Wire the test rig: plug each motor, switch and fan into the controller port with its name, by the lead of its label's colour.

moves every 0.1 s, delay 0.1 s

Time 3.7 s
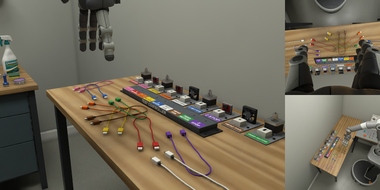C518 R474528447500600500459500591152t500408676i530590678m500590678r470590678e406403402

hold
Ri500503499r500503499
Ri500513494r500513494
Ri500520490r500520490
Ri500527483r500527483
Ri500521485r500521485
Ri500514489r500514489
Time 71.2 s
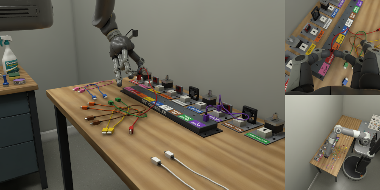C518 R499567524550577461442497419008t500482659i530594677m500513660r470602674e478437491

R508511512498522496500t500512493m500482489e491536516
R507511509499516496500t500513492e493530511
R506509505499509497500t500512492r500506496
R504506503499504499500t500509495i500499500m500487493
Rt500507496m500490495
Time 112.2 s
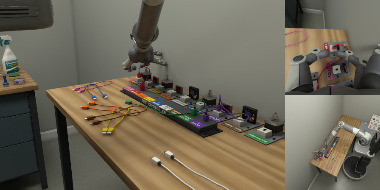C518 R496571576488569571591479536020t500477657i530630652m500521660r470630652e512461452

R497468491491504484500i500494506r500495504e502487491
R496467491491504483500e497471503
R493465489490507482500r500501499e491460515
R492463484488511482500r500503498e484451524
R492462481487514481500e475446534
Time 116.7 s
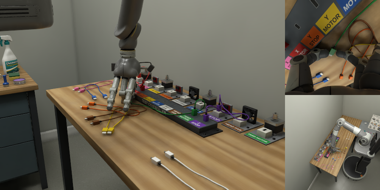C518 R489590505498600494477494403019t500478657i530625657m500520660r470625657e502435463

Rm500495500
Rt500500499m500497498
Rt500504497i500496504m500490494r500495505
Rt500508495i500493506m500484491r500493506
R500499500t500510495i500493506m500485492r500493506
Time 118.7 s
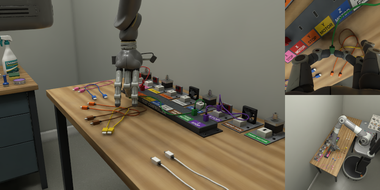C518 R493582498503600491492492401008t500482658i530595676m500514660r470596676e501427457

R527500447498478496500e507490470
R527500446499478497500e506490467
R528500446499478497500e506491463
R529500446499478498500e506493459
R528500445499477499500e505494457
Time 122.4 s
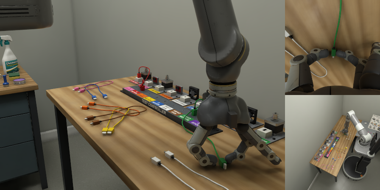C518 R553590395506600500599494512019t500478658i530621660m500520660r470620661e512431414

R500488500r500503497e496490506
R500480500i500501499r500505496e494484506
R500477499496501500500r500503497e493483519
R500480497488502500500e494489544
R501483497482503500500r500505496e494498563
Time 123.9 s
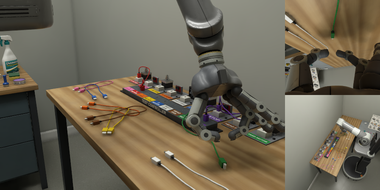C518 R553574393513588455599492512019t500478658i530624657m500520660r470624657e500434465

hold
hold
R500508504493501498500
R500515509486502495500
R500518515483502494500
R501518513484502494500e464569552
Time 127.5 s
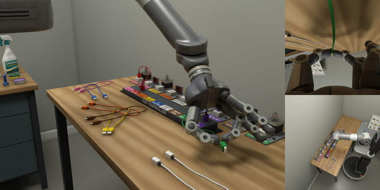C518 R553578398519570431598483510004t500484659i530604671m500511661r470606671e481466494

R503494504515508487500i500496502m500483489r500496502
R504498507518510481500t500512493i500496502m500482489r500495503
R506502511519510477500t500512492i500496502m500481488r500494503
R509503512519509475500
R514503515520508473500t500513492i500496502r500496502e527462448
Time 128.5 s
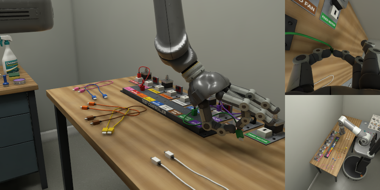C518 R570577417563574478558436449004t500484659i530596676m500511661r470595676e504432456

R536489524534502496500e511488434
R532490520533502499500e509494432
R529492515531503500500e507500429
R524495512529503501500e505508427
R519500509523503500500e503516434
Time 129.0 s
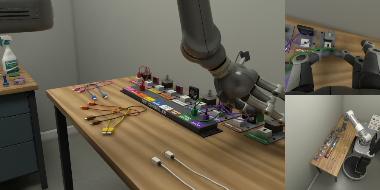C518 R588572430567573517550474417004t500484659i530595676m500511661r470595676e510427423

R515503507517503499500i500499500m500480488r500499500
R509506505511502499500
R505506503506501499500
R502505502
hold
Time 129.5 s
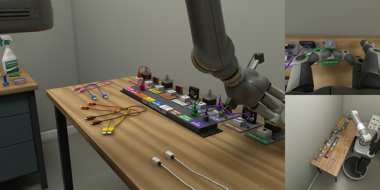C518 R594573433569566530546493411004t500483659i530594676m500511661r470594676e512435402

hold
hold
hold
R498506499502497502500
R497511498504495503500
R498511495503496502500
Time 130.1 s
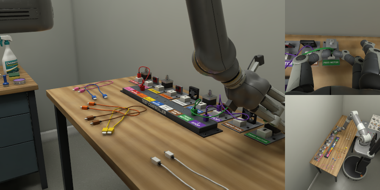C518 R593575433566567534548496413004t500483659i530594676m500511661r470594676e512436400

R499508498502497501500
R499506500
R499503500
R500502500
R500502499
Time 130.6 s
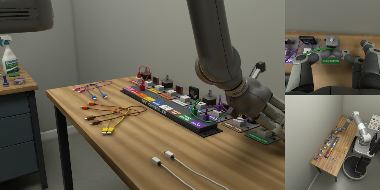C518 R593579432564567538551499414004t500483659i530594676m500511661r470594676e512441393

R499501500
R498501501
R500501501
R501501500
R500502500
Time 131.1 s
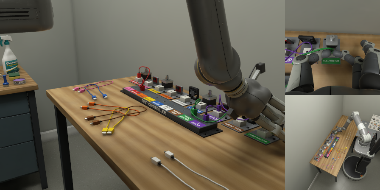C518 R593579432564567538551499414004t500483659i530594676m500511661r470594676e512442393

R499502500
R500502500
R501502501
hold
R499503500
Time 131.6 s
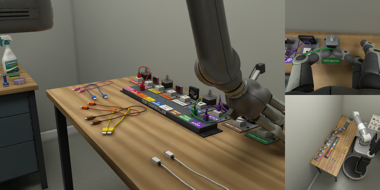C518 R593579432564567538551499414004t500483659i530594676m500511661r470594676e512442393

hold
hold
hold
R502505501t500520487i500503499m500470478r500503499
R504509502t500527480m500461466
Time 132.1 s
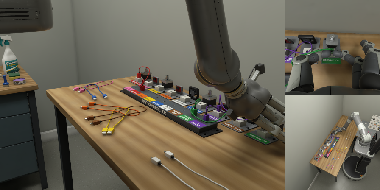C518 R593580432564567538551499414004t500483659i530594676m500511661r470594676e512442393

R504511502500500501500t500527480i500501500m500461465r500501499
R504512502m500460465r500499500
R504513502500500501500t500527480i500498501
hold
hold
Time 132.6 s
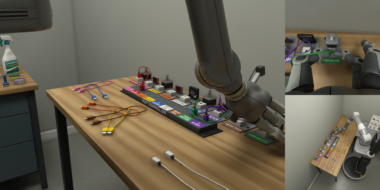C518 R593581432564567538552499415004t500484658i530596676m500511661r470595676e512444393

hold
R504510502
R504512502
R504513503
hold
R504510502
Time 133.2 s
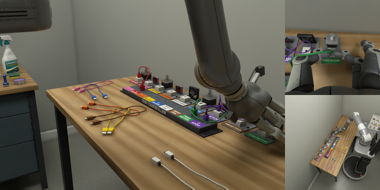C518 R593581432564567538552499415004t500484658i530595676m500512661r470595676e512444393

R503507501
R502506501
hold
hold
R504506503498500504500
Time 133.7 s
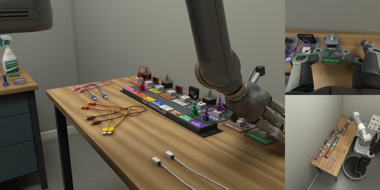C518 R593581432564567538552499415004t500484658i530595676m500511661r470595676e512444392

R505506503496500507500
R505510504
R505514504
R505515504
hold
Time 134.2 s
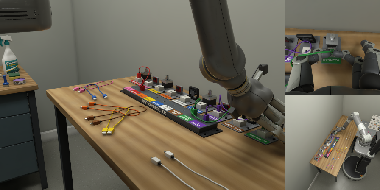C518 R593581432560571536552499415004t500484658i530595676m500512660r470595676e512442395

R504511503
R503507502
R503506501
hold
hold
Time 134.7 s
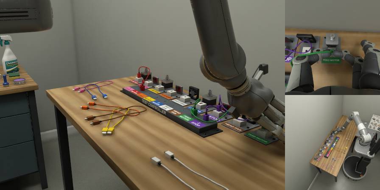C518 R593581432560572536552499415004t500484658i530595676m500511661r470595676e512442395

R501503501t500525482i500502499m500463469r500502499
R499501501t500513490i500514493m500479484r500512494
R499500500t500499498i500521487m500500496r500519489
R498499500t500494500i500524484m500509499r500522486
R497497498t500493500m500510500r500519487
R494493496i500510492m500509502r500511492e498491502
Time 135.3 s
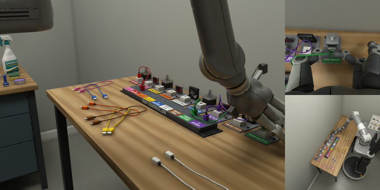C518 R592580432560572536552499415007t500482657i530615665m500512658r470613666e512441395

R490487493t500497500m500503501r500505495
R484481493499500501500
R469474492497502505500t500501500
R455470496495505510500
R444477502493506513500r500503497
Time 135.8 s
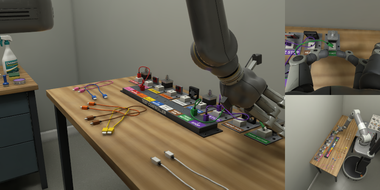C518 R584572429558574533551499414020t500477658i530625657m500520660r470620661e508429395

R439488508492506515500r500503497
R438496511492506516500r500503497
R438499512492505516500r500506494
R437502514492504516500r500507494
R437503515492503516500
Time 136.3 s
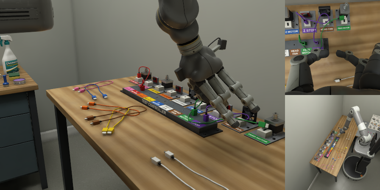C518 R551565431539590516541498409019t500478658i530625657m500520660r470618663e498407415

R438504516492503517500r500504497
R439505517492502517500r500503497
R439505518492501517500
R438505519493500517500
R438506520492499517500
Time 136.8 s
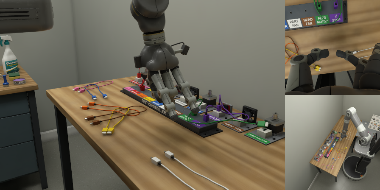C518 R517567439512599501538496407019t500478658i530625657m500520660r470624658e491401437

R439506520492498517500e493506533
R439506521491497517500e495509530
R441506521491496517500e497513531
R446506520491496517500
R452507519492496516500
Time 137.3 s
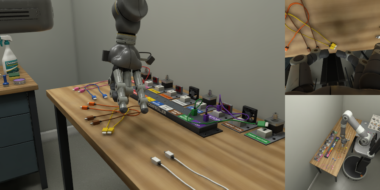C518 R483570448483597485543493410019t500478658i530625657m500520660r470625657e486404455

R462507515493496513500
R473506511494497510500
R483505507496498507500
R491505504498499505500
hold
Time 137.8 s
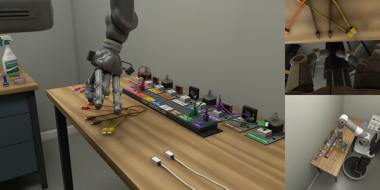C518 R463573455464589471550491414019t500478658i530625657m500520660r470625657e486414467

R500501500500500501500
hold
hold
hold
R507511504500499502500
R513523507500498503500
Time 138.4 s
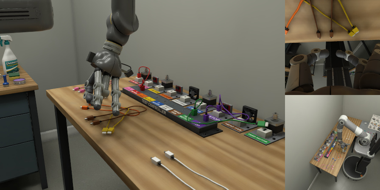C518 R463574455463588470550492414019t500478658i530625657m500520660r470625657e487414467

R513529508500499503500
R510529506500499502500
R505523502500499501500
R501515500
R500509500
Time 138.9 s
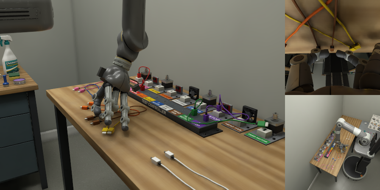C518 R468587458459586469552494415019t500478658i530625657m500520660r470625657e494430470

R500505500
hold
R500501500
Rt500504500m500496500
Rt500505500m500495500
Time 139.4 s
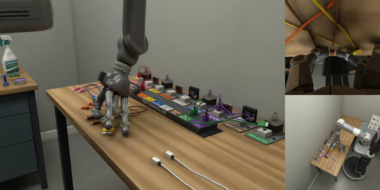C518 R468590458459586469552494415019t500478658i530625657m500520660r470625657e495432471

Rm500495500
Rt500504500m500495500
Rt500503500m500495500
Rt500503500m500495500
Rt500501499i500499500m500497498
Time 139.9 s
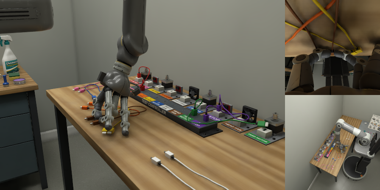C518 R468590458460586469552494415007t500483658i530625657m500514660r470625657e495432471

Rt500503498i500497502m500494497r500496503
R500500500i500495504r500494505
R500496500m500494497r500494505
R500492500t500504498i500495504m500493497r500495504e500493495
R500486500i500494505m500492496r500494505
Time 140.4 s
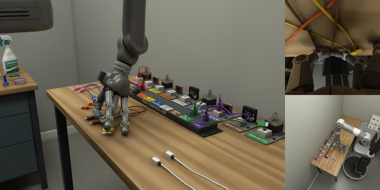C518 R468590458460586469552494415006t500484658i530621660m500513660r470620661e495431471

R500481500t500505497i500494505r500494505
R500479500t500506497i500494504m500491495r500494504
R499480500i500494504m500490495
R500488500t500507496i500495503m500489494r500497502
Ri500496503m500488494r500497502
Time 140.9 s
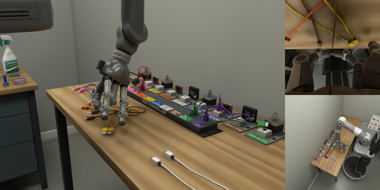C518 R468579458460586469552494415005t500484658i530611667m500512660r470611668e491421467

hold
Rt500508495i500496502m500487493r500496502
R500499500500501500500t500509495i500496502m500486492r500496502
R502493504504506499500i500496502r500496502
R504487509509511497500t500510494i500496502m500485491r500496502
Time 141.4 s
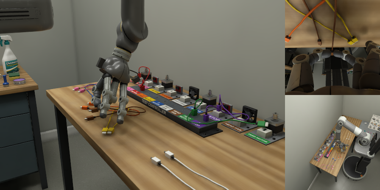C518 R468579458459586469552494415005t500484658i530606670m500512661r470606670e492421467

R509484513514516495500i500494503r500494503
R512485518517520494500t500511493i500494503m500484490r500494504e511479445
R516487520517522493500i500495503m500483489r500495503e510483442
R519489519516523491500m500482489e509488444
R520491518515524488500t500512493r500498501e509493444
